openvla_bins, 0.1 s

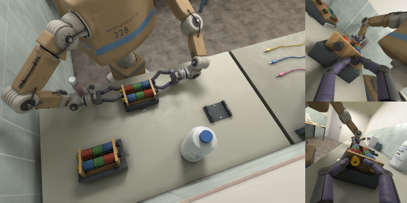R -175 -51 928, 95 -27 14, 29 67 -69, 33, tips 0 -24 146, 0 25 147. L 9 -107 956, -95 28 -14, -21 -91 -36, 17, tips 0 15 146, 0 -18 146. Base. Camera 882, 0 -45 -90

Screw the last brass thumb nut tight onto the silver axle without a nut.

128 128 129 93 138 123 47 128 129 128 128 129 128 128 128 128 128 128 128 4 128 128 128 128 128 128 128 128 128
